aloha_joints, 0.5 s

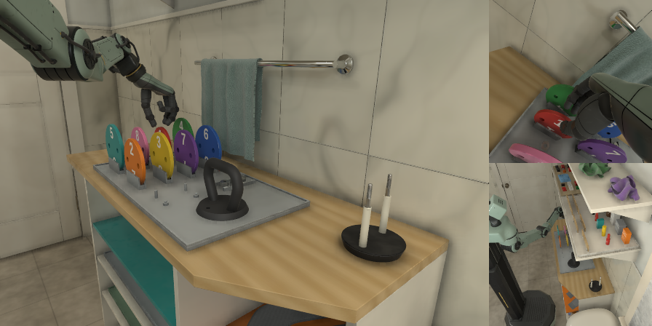R joints -66 59 41 -32 -78 56, 497 691 155, 4 1 -100, 98 18 4, 26, tips 20 33 149, 31 79 150, 8 79 150, -13 48 79. Torso joints 579. Base. Camera 225 -427 345, 45 84 -29, 88 -47 1
[-1.150, 1.030, 0.718, -0.564, -1.354, 0.981, 0.23, 0.020, 0.033, 0.149, 0.031, 0.079, 0.150, 0.008, 0.079, 0.150, -0.013, 0.048, 0.079, 0.579, 0.000, 0.000, 0.000]

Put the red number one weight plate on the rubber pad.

[-1.145, 1.022, 0.635, -0.576, -1.276, 1.027, 0.05, 0.019, 0.044, 0.149, 0.031, 0.068, 0.150, 0.008, 0.067, 0.150, -0.013, 0.048, 0.079, 0.579, 0.000, 0.000, 0.000]
